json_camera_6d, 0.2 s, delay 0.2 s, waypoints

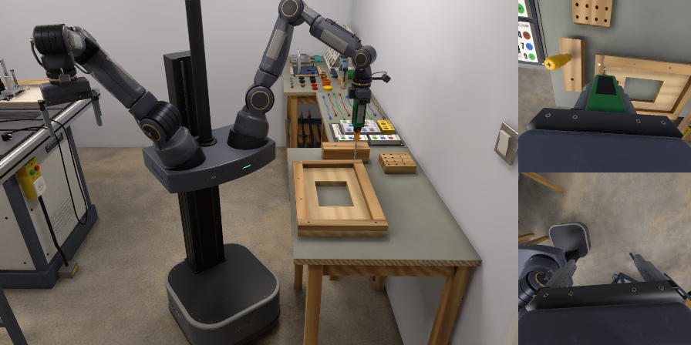R -489 -124 1068, 2 87 49, -83 29 -48, 110. L 371 -207 1496, 3 87 50, -2 50 -87, 42. Base. Camera 810, -2 -87 -49
{"right": {"position": [-0.489, -0.124, 1.068], "rotation": [0.555, 0.402, -0.728, -0.832, 0.287, -0.475], "gripper": 0.110}, "left": {"position": [0.371, -0.207, 1.496], "rotation": [0.999, -0.018, -0.029, -0.016, 0.496, -0.868], "gripper": 0.042}, "base": [0.000, 0.000, 0.000]}

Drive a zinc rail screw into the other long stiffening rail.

{"right": {"position": [-0.489, -0.124, 1.068], "rotation": [0.555, 0.401, -0.729, -0.832, 0.288, -0.475], "gripper": 0.110}, "left": {"position": [0.278, -0.185, 1.458], "rotation": [1.000, -0.010, -0.023, -0.015, 0.498, -0.867], "gripper": 0.032}, "base": [0.000, 0.000, 0.000]}
